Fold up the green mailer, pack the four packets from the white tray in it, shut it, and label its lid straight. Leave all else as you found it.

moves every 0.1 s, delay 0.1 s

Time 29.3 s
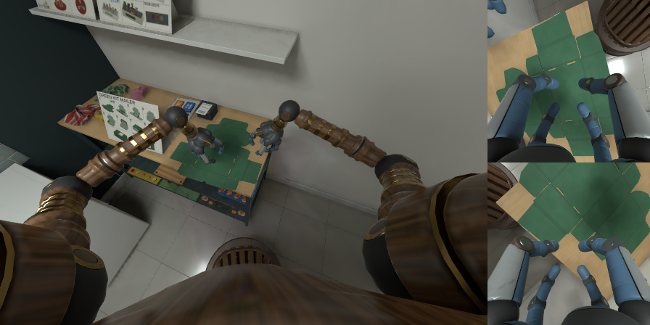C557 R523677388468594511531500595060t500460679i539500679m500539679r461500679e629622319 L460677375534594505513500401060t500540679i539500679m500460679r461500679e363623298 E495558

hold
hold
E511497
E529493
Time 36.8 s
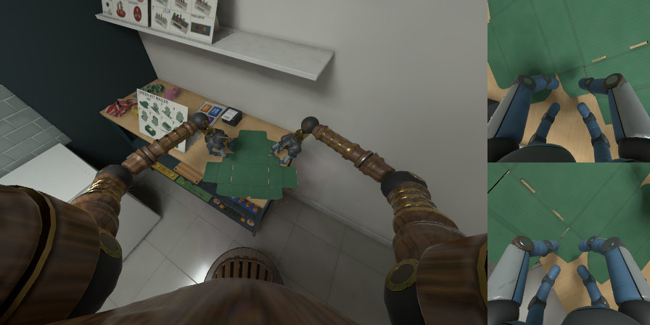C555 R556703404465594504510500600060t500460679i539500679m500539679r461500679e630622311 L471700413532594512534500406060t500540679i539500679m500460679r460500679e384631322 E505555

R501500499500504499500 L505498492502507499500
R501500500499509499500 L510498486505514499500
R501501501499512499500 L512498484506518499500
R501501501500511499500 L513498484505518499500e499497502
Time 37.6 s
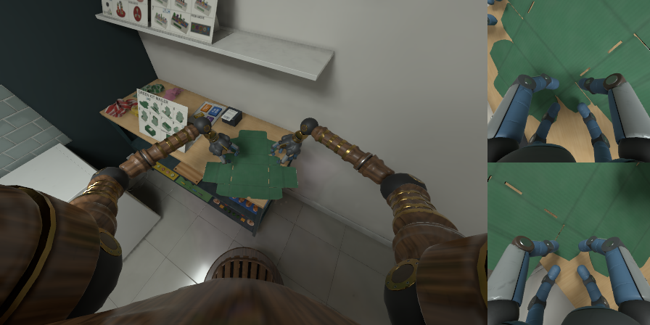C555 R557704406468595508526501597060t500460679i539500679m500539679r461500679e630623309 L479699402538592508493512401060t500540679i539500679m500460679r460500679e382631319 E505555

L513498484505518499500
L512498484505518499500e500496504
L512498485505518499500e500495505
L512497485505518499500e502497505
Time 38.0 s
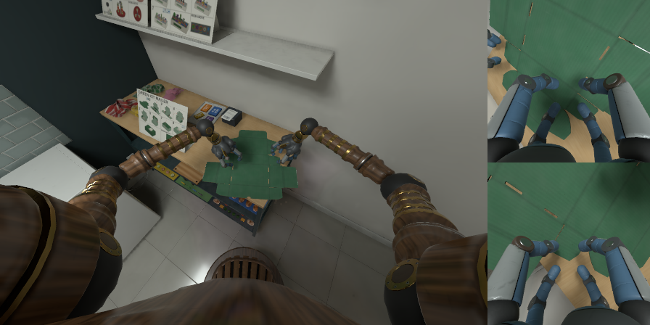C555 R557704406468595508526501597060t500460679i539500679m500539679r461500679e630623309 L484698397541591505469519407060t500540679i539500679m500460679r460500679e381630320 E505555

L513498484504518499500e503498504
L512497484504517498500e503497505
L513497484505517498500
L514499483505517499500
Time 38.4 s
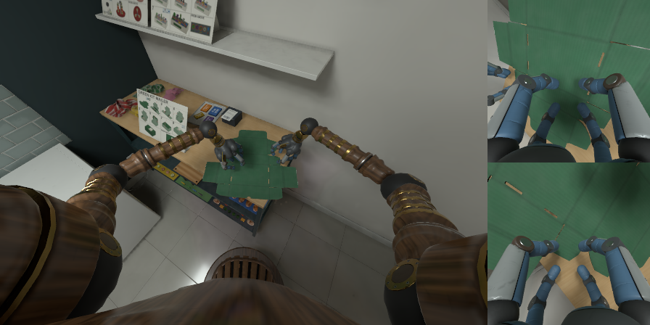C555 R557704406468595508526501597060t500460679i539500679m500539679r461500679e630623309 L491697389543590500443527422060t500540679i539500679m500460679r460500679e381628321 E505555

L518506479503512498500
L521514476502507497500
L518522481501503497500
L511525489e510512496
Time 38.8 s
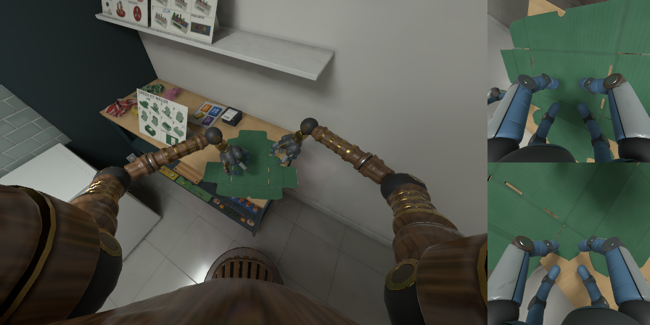C555 R557704406468595508526501597060t500460679i539500679m500539679r461500679e630623309 L499701380546589497432533434060t500540679i539500679m500460679r460500679e383631320 E505555

L504523495
L500517498
L499510499500500500500
Lt500505503
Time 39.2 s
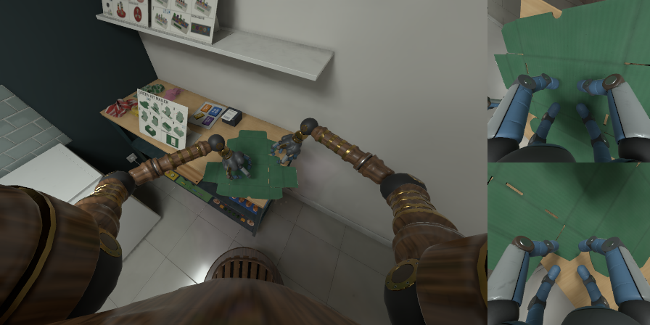C555 R557704406468595508526500597060t500460679i539500679m500539679r461500679e630623310 L501709379547588497433533434055t500535676i539500679m500460679r462498677e386635318 E505555

Lt500507503r497503502
Lt500509504r497504503
R499501501 Lt500510504r496505503
R495508501 Lt500511505
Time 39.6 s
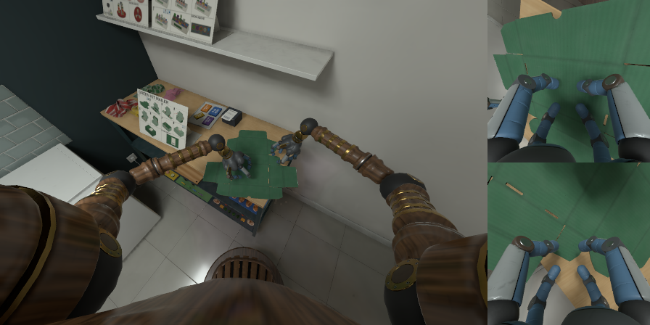C555 R557704406468595508526500597060t500460679i539500679m500539679r461500679e629623310 L501709380546589496433532433055t500534676i539500679m500460679r463497677e386635319 E505555

R491515502 Lt500512505r495505503
R489513502 Lt500512505r494505503
R491506501501501501500e495502503 Lt500513505r493506503
R495500499503501507500 Lt500514505
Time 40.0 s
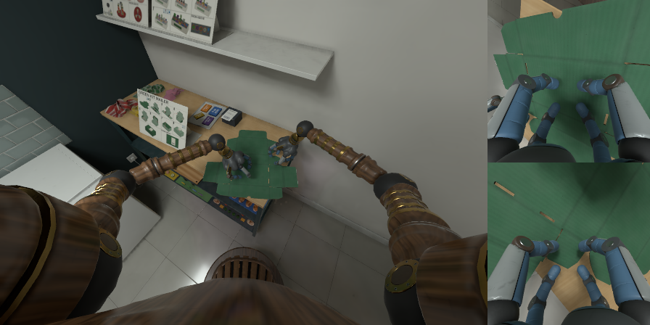C555 R553709407468594508526501597060t500460679i539500679m500539679r462500678e626625312 L501709380546589496433532434056t500536677i539500679m500460679r463499678e386635319 E505555

R500497498504500514500r498500501 Lt500514505r492506503
R502497497505500518500 Lt500515505
R501497498505500519500 Lt500516505r491506503
R501498497505500519500
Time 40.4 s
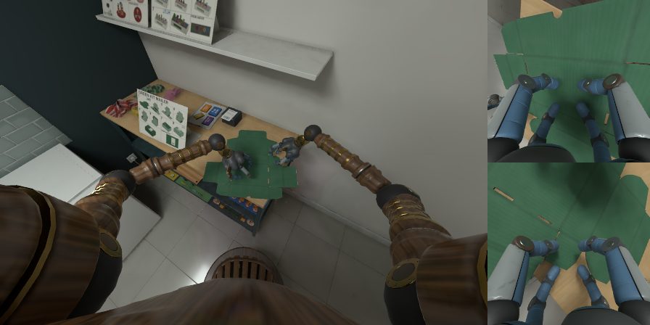C555 R553708407451586514527500596060t500460679i540500679m500539679r459501678e628631304 L501709380546589496432532434057t500537677i539500679m500460679r463500678e386635320 E505555

R500498498505500519500e496523477 Lt500516506r490505503
R499495498506500520500r502498501 Lt500517506
R499492498506500520500r503498501 Lr489505503
R500493497505500520500 Lt500518506
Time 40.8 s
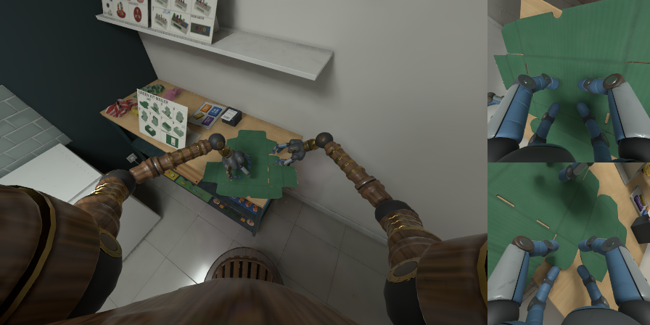C555 R555704407430569519527500596060t500460679i540500679m500539679r455502680e628640294 L501708380546589496432532434058t500537678i539500679m500460679r462501678e386635320 E505555

R498494497505500520500r508497499 Lr489504503
R498495498505500519500r508497498e484517492 Lr489503503
R495496498505500517500r508496498e484513497 Lt500518505
R490495498503500511500r507495498e488508500 Lr489503503
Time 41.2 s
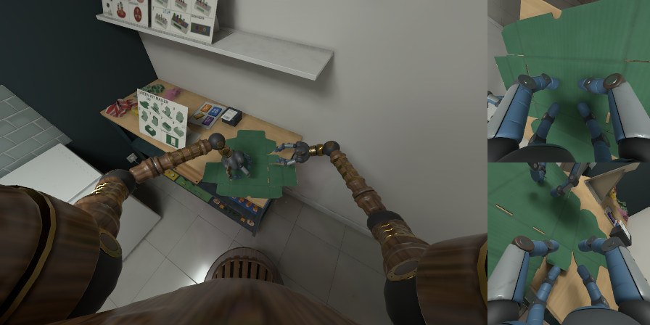C555 R556701406415547524527500596060t500460679i540500679m500539679r459502679e623648288 L500708380545589496432532434059t500539678i539500679m500460679r461502678e386635320 E505555

R485495499e493504502 Lr489502504
R480492500499499498500
R477489500497499492500r496495502 Lt500516505r488500504
R479486502497500489500r497498501
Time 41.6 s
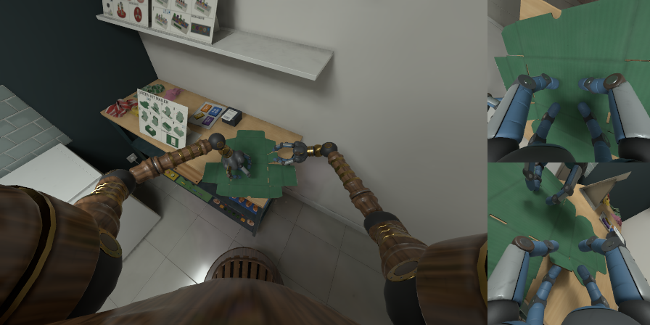C555 R550698406414546523526500597060t500460679i540500679m500539679r465498678e621649287 L501708380545589496432532434059t500539678i539500679m500460679r461502678e386634320 E505555

R477487502496500487500r497499501 Lt500516505r488500504
R473489503496500485500 Lr488499504
R470492503496500483500r498500501e507473530 Lt500516505
R468497503495500483500r498501501e501471536 Lr487499504
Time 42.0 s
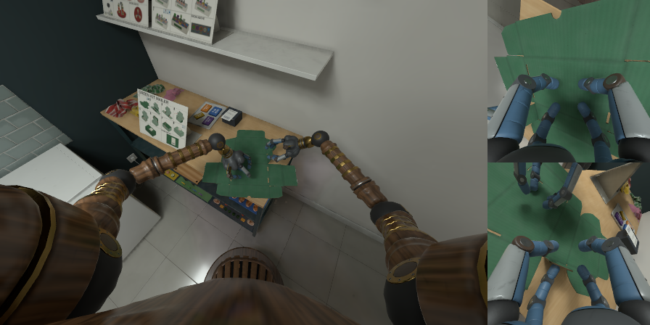C555 R540694408426564520526500597060t500460679i540500679m500539679r461497679e626642294 L501708380545589496432532434059t500539678i539500679m500460679r461502678e386635320 E505555

R467502504495500483500r499502501e492474539
R467510503496500485500e484480537 Lr487498504
R469516503497500487500r500502500e479486532 Lt500515505
R476519502498500492500e479495522
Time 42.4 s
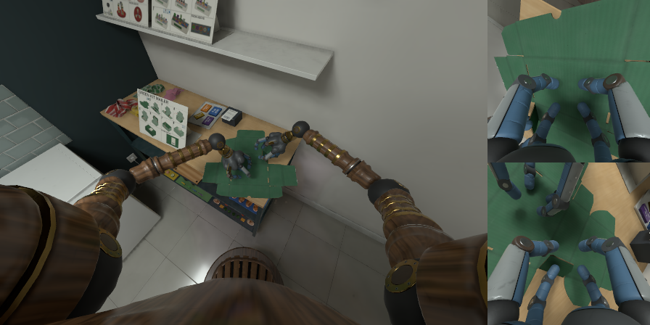C555 R527697409444582515526500597060t500460679i540500679m500539679r460499680e623631309 L501708380545589496432532434059t500539678i539500679m500460679r461502678e386635320 E505555

R485517501499500497500r501502499e485501511 Lr486497504
R500501499
R514483498
R522474496 Lt500516504
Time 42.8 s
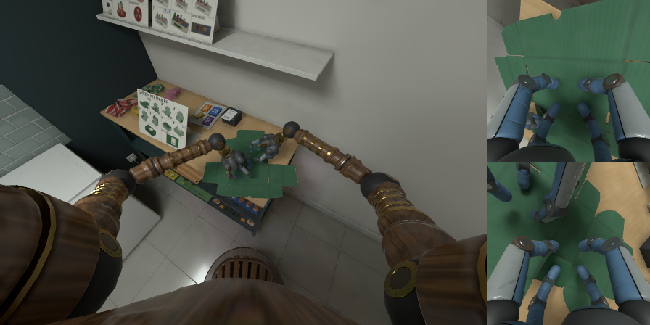C555 R523701409449585514526500597060t500460679i540500679m500539679r461501679e618630315 L501708380545589496432532434058t500538678i539500679m500460679r461501678e386635320 E505555

R524473492500500500500r499500500
R528473487e524489487 Lr485497505
R531474482500499500500r500499500e527490483 Lr485497505
R530481475500498501500r500499500e526496476
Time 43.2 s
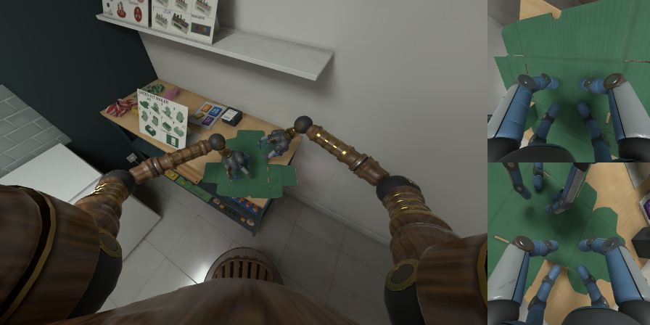C555 R535689405449585515527500596060t500460679i540500679m500540679r460501679e628626310 L501708380546589497432532434058t500538678i539500679m500460679r461501678e386635320 E505555

R527489468500496502500e523502471
R524498462499494503500e521507466 Lr484496505
R521505457499493504500e518511462 Lt500515505
R519507455500493504500e516512460
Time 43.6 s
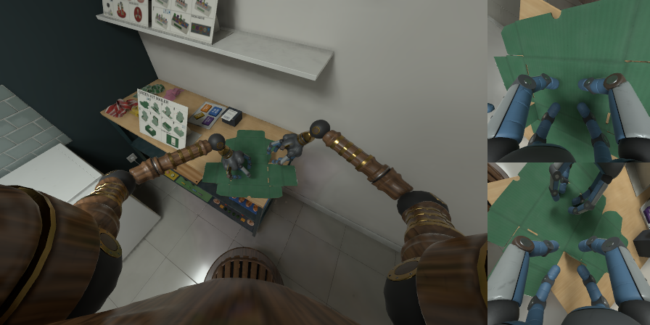C555 R546685390445583512521500598060t500460679i540500679m500540679r460500679e639626296 L501708380545589497433532434058t500538677i539500679m500460679r461500678e386635320 E505555

R519507455500493503500e514510459
R518508455499493504500e512510459 Lr484498505
R515511455499494505500e509510459
R511516456500495505500 Lr484499505
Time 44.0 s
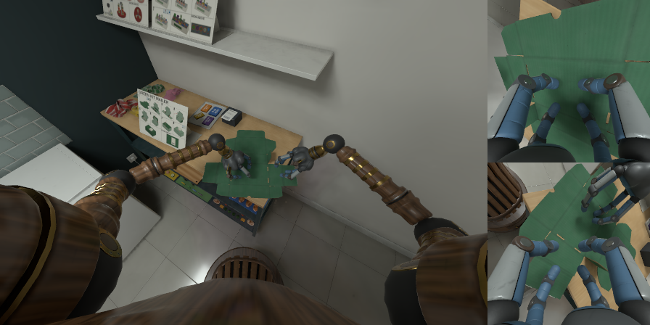C555 R554688371440579508512499599060t500460679i540500679m500540679r460500679e646631277 L501708380546589497432532434058t500538678i539500679m500460679r461499679e386635320 E505555

R507521458500496506500
R502526459499498507500
R499527463499499507500
R498518477 Lr484500505
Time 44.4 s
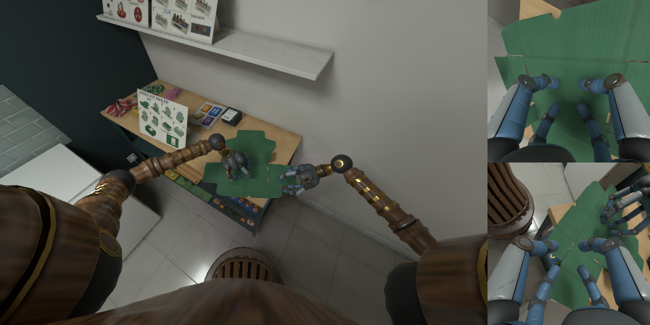C555 R557698353432573506508499600060t500460679i540500679m500540679r460500679e646639256 L500708380545589497432532434059t500538678i539500679m500460679r461499679e386635320 E505555

Lt500515506
hold
hold
R501507502500499505500 Lt500515505
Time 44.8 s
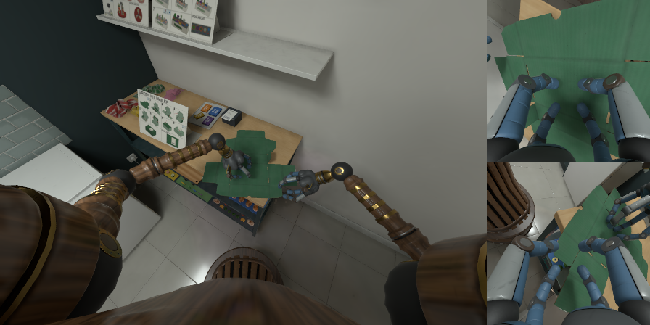C555 R557701349431572505508500600060t500460679i540500679m500540679r460500679e645642250 L501708381545589497432532434058t500538678i539500679m500460679r460499679e386635321 E505555

R502515503501498509500 Lr484501505
R500519504501498512500e486514501
R498520503501498513500
R491516502501499512500 Lr483501504
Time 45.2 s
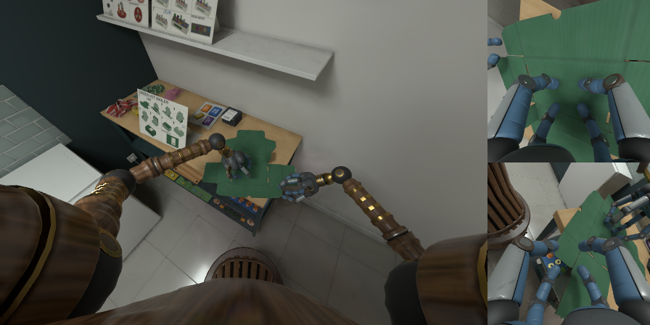C555 R556707351421561504505500600060t500460679i540500679m500540679r460500679e641646249 L501708381545589496432532434058t500538679i539500679m500460679r460499679e386635321 E505555

R485509501500500510500 Lt500515504
R485500500500500507500 Lr483502504
R488492500500500505500
R492485500501500506500
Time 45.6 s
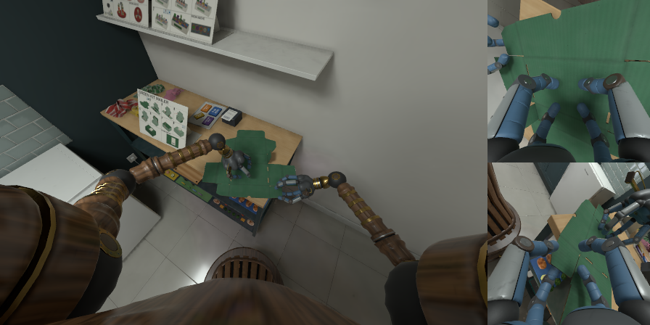C555 R552710351413550503504500600060t500460679i540500679m500540679r460500679e633652249 L501708380545589496432532434059t500539678i539500679m500460679r460499679e386635320 E505555

R496480500501500506500
R495479499500500504500 Lt500514504
R490479500499500500500
R481479501500500492500 Lr483502504
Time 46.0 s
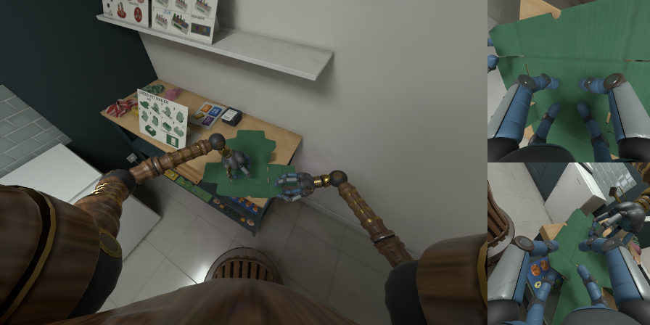C555 R548701351410543504504500600060t500460679i540500679m500540679r459500679e632653248 L501708381545589497432532434059t500539678i539500679m500460679r460500679e386635320 E505555

R474481501500500484500r503500499e520481519
R469485501499500481500 Lt500513505
R467490501499500481500
R466496501499500482500
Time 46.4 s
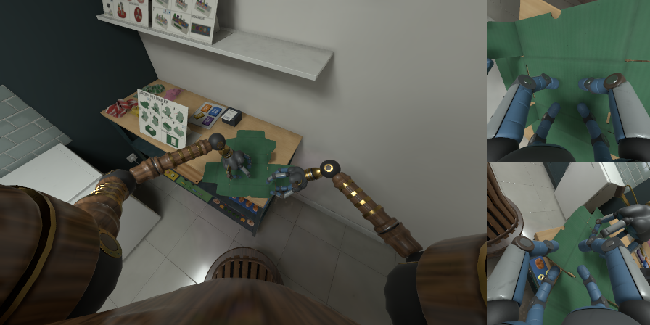C555 R537694352423564503504500600060t500460679i540500679m500540679r459500679e639646256 L501708381545589497432532434059t500539678i539500679m500460679r460499679e386635321 E505555

R465502501499500483500r503500499
R466509501500500484500 Lr483503504
R468515501500501486500r503499500
R474520500500501491500
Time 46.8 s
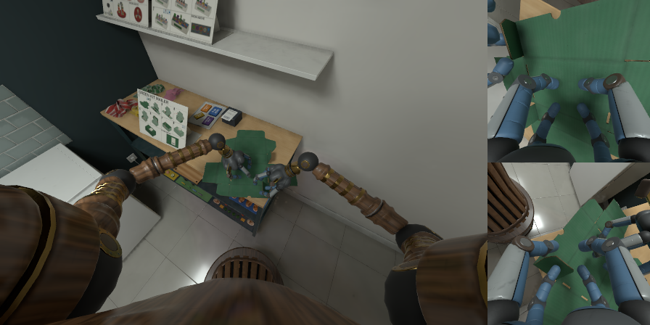C555 R523697352442581502504500600060t500460679i540500679m500540679r461500678e638642274 L501708380545589496432532434059t500539678i539500679m500460679r460499679e386635320 E505555

R483518500501500496500
R499501499
R514483499500500500500e512489500 Lr483504504
R524474502r499500500 Lt500513504
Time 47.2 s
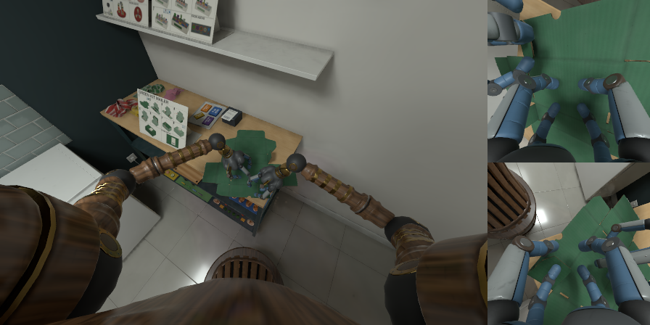C555 R519701352447585502504500600060t500460679i540500679m500540679r463500679e633643281 L501708380546589496432532434058t500538678i539500679m500460679r460499679e386635320 E505555

R527472505r498500500
R531472509
R536475514
R540483517500500502500
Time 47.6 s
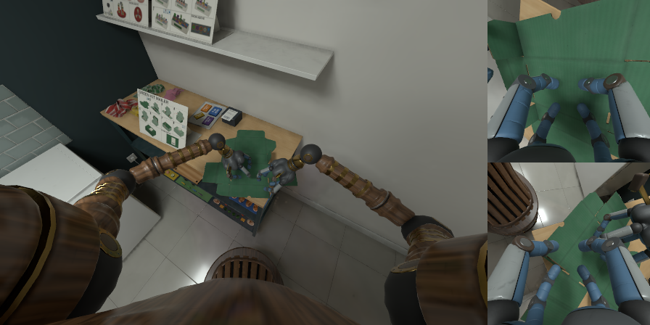C555 R532688355447585502504500600060t500460679i540500679m500540679r461499679e641636280 L501708380545589496432532434059t500538678i539500679m500460679r460499679e386635320 E505555

R542493520500500503500 Lr483505505
R544502522500500504500e509492492 Lt500513505
R544507523500500504500e507494494
R545509523500500504500e504497496
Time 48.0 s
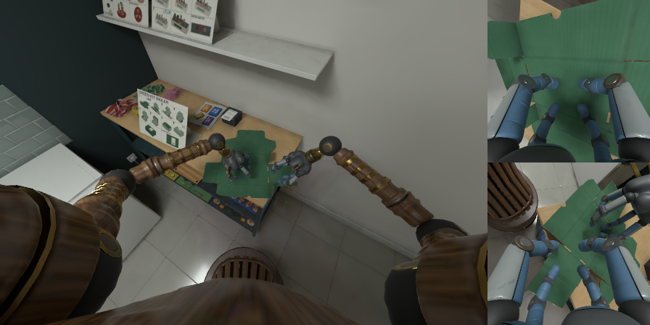C555 R548686363443582502504500600060t500460679i540500679m500540679r461499679e647631276 L501708380545589496432532434059t500539678i539500679m500460679r460499679e386635320 E505555

R544509523500500504500e501499499
R543513521500500505500e499501500
R540519518501500506500e497504501 Lt500512504
R538527513501501506500
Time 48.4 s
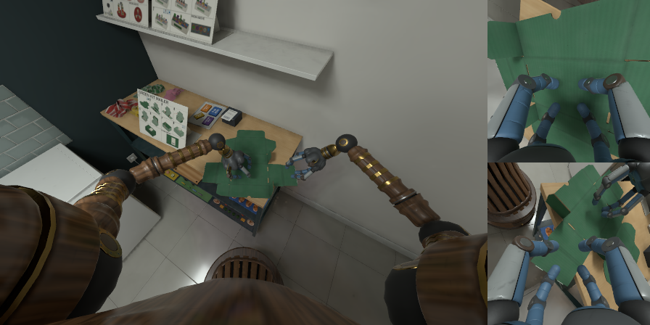C555 R570691374436577502504501600060t500460679i540500679m500540679r461499679e648631274 L501708380545589496432532434059t500539678i539500679m500460679r460500679e386635320 E505555

R534530509501501506500 Lr483505504
R519520504500500504500
R505506501
hold
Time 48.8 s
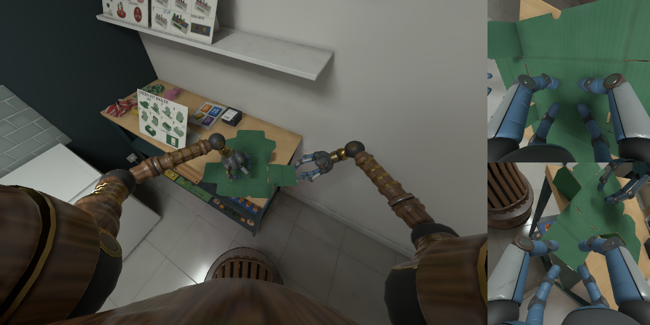C555 R582701378430571502504500600060t500460679i540500679m500540679r461499679e644635274 L500708380545589496432532434059t500539678i539500679m500460679r460500679e386635320 E505555

hold
Lr483506504
hold
R499500500
Lt500511504
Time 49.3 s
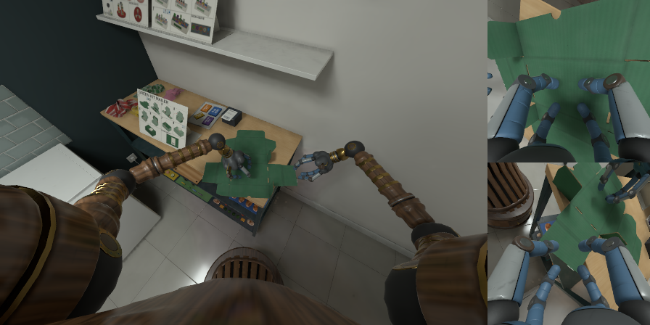C555 R581701378430572502504500600060t500460679i540500679m500540679r461499679e645635274 L501708380545589496432532434059t500539678i539500679m500460679r460500679e386635320 E505555

hold
R499500500
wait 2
R499506500501500504500
R500514500501500509500
R499518500500500512500
